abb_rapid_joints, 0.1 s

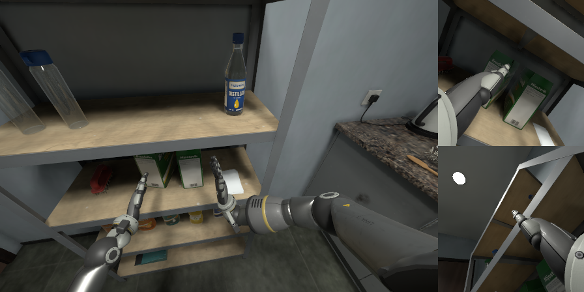R joints 51 25 -102 70 56 96 47, 460 -7 1022, -2 89 46, 43 -41 80, 24, tips 46 87 63, 22 118 85, 4 129 85, -15 122 82, -33 102 73. L joints -9 21 -9 115 46 -13 46, 501 129 967, 50 -84 -22, -86 -47 -17, 24, tips 47 -87 63, 22 -118 85, 3 -129 85, -15 -122 82, -33 -101 74. Torso joints 300. Camera 153 -13 1414, 77 -12 -62, -16 -99 0
T_ROB_R: MoveAbsJ [51.5,25.5,-101.7,70.5,56.1,96.2,46.7], vmax, fine, tool0;
T_ROB_R: g_MoveTo 23.7;
T_ROB_R: Set_thumb [46.4,87.2,62.9];
T_ROB_R: Set_index [22.1,118.0,84.7];
T_ROB_R: Set_middle [4.1,129.0,85.4];
T_ROB_R: Set_ring [-14.9,121.9,81.9];
T_ROB_R: Set_little [-33.0,102.1,73.3];
T_ROB_L: MoveAbsJ [-8.8,21.2,-8.9,114.6,46.2,-13.1,46.5], vmax, fine, tool0;
T_ROB_L: g_MoveTo 23.8;
T_ROB_L: Set_thumb [46.6,-87.0,63.0];
T_ROB_L: Set_index [22.1,-118.0,84.7];
T_ROB_L: Set_middle [3.2,-129.0,85.3];
T_ROB_L: Set_ring [-15.1,-121.6,81.8];
T_ROB_L: Set_little [-33.2,-101.0,74.5];
Set_torso [299.9];

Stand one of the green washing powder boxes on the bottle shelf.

T_ROB_R: MoveAbsJ [51.8,25.0,-101.4,66.2,62.8,88.3,53.8], vmax, fine, tool0;
T_ROB_R: g_MoveTo 23.8;
T_ROB_R: Set_thumb [46.2,87.3,62.9];
T_ROB_R: Set_index [22.4,120.6,81.1];
T_ROB_R: Set_middle [4.1,129.1,85.3];
T_ROB_R: Set_ring [-15.1,121.4,82.0];
T_ROB_R: Set_little [-33.3,103.9,71.0];
T_ROB_L: MoveAbsJ [-5.8,20.6,-13.4,109.6,47.1,-5.9,45.0], vmax, fine, tool0;
T_ROB_L: g_MoveTo 24.4;
T_ROB_L: Set_thumb [46.7,-87.5,63.2];
T_ROB_L: Set_index [22.4,-120.6,81.1];
T_ROB_L: Set_middle [3.2,-129.1,85.2];
T_ROB_L: Set_ring [-15.2,-121.7,81.7];
T_ROB_L: Set_little [-33.4,-102.5,72.1];
